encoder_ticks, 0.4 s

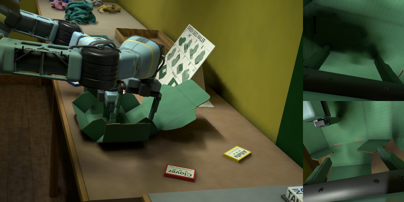R joints 117 21 -93 74 97 -92 -37, 560 -111 105, -16 0 -99, 99 2 -16, 110. L joints 102 16 -88 87 74 -86 72, 511 32 15, 1 0 -100, 1 -100 0, 106. Torso joints 389. Base. Camera 185 -1386 660, 30 89 -36, 95 -27 12
3374,2282,994,2893,3150,1003,1624,110,3210,2226,1043,3033,2890,1068,2862,106,389,0,0,2048

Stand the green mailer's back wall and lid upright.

3362,2298,988,2942,3212,970,1657,110,3200,2229,1039,3028,2884,1084,2855,106,387,0,0,2048
